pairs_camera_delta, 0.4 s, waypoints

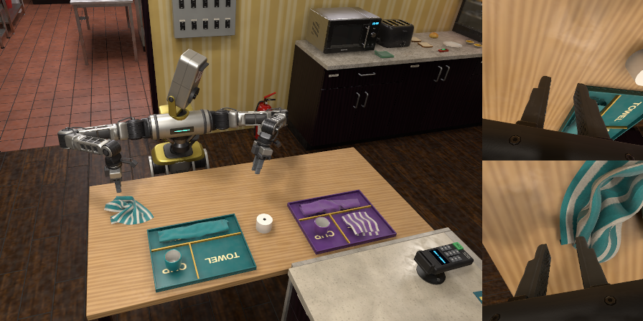R -550 120 1690, -5 81 58, 28 57 -77, 30. L 68 42 1714, -27 92 30, 36 38 -85, 28. Base. Camera 1178, 4 -81 -58

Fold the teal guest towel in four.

R: position x=-4 y=+40 z=+33 rotation rx=+0.2 ry=+3.9 rz=+2.5
